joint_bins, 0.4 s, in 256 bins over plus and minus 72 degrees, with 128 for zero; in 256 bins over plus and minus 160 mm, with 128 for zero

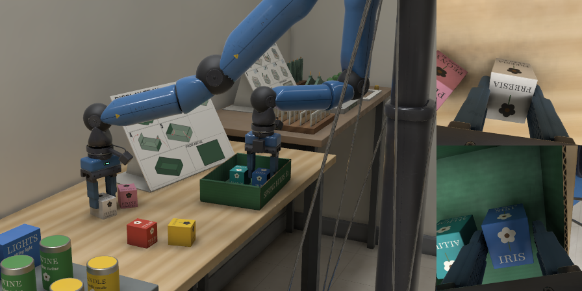R joints -53 -5 99 0 -94 -39, 279 44 43, 0 0 -100, -100 -2 0, 57. L joints 20 36 40 0 -76 -39, 589 406 39, 0 0 -100, 32 95 0, 45. Torso joints 782. Base. Camera -356 1760 653, 40 -88 -27, -91 -41 0

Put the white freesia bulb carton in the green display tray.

128 128 133 128 124 128 156 128 125 137 128 121 128 100 128 128 128 128
